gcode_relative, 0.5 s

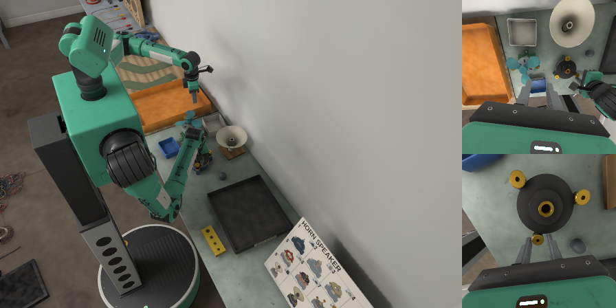R 401 92 874, 0 1 -100, 100 -9 0, 31. L 490 291 1121, 0 1 -100, -26 -96 -1, 31. Base. Camera 32 -954 2183, 31 59 -75, 88 -47 0

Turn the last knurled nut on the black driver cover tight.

T1 G91 G1 X0.2 Y2.3 Z0.7 A-0.2 B-0.3 C35.2 S31.4
